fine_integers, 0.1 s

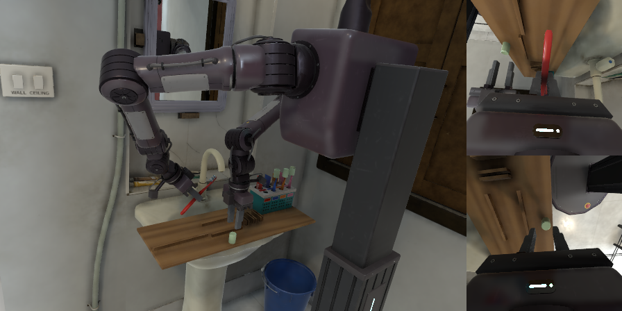R 280 102 86, 0 -1 -100, -100 3 0, 34. L 404 177 137, -2 -71 -70, 100 -3 0, 11. Base. Camera -432 693 623, 75 -58 -31, -58 -81 11
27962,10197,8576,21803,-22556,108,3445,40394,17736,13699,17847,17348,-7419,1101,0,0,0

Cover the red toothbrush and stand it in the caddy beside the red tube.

27895,10454,8118,21840,-22573,76,3445,40418,17620,13676,17851,17381,-7437,1,1,4,-2
